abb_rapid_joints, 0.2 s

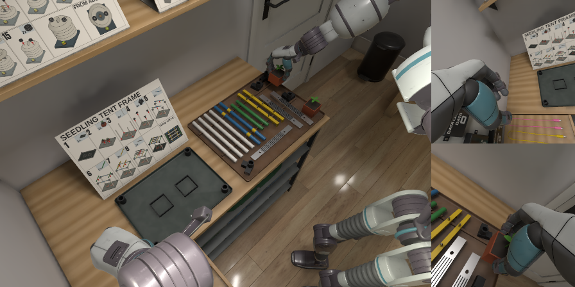R joints 73 116 -101 120 -151 36 -89, 308 -720 118, 0 0 -100, 72 -69 0, 54, tips 22 19 153, 34 94 155, 9 94 155. L joints 84 50 -49 112 66 -87 32, 697 199 435, 0 0 -100, -94 34 0, 36, tips 21 -30 153, 34 -86 155, 9 -86 154. Torso joints 534. Base. Camera 532 303 1003, 4 -57 -82, -100 -6 -1
T_ROB_R: MoveAbsJ [72.8,115.7,-100.8,120.3,-151.4,35.8,-89.3], vmax, fine, tool0;
T_ROB_R: g_MoveTo 54.3;
T_ROB_R: Set_thumb [21.6,19.0,153.4];
T_ROB_R: Set_index [33.7,93.7,154.5];
T_ROB_R: Set_middle [8.9,93.7,154.5];
T_ROB_L: MoveAbsJ [84.2,50.4,-49.5,111.7,65.6,-86.5,31.7], vmax, fine, tool0;
T_ROB_L: g_MoveTo 35.8;
T_ROB_L: Set_thumb [21.1,-29.9,152.9];
T_ROB_L: Set_index [33.7,-85.9,154.8];
T_ROB_L: Set_middle [8.7,-86.3,153.9];
Set_torso [534.4];
Set_base [0.0,0.0,0.0];

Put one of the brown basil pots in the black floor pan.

T_ROB_R: MoveAbsJ [74.6,113.7,-98.2,124.7,-149.4,45.0,-87.1], vmax, fine, tool0;
T_ROB_R: g_MoveTo 39.3;
T_ROB_R: Set_thumb [22.5,31.8,152.2];
T_ROB_R: Set_index [32.7,87.5,154.4];
T_ROB_R: Set_middle [8.7,87.5,153.3];
T_ROB_L: MoveAbsJ [84.4,50.4,-49.4,111.7,65.6,-86.6,31.7], vmax, fine, tool0;
T_ROB_L: g_MoveTo 35.7;
T_ROB_L: Set_thumb [20.8,-30.1,153.0];
T_ROB_L: Set_index [33.6,-86.4,154.1];
T_ROB_L: Set_middle [8.7,-86.5,154.0];
Set_base [-0.1,0.1,0.0];
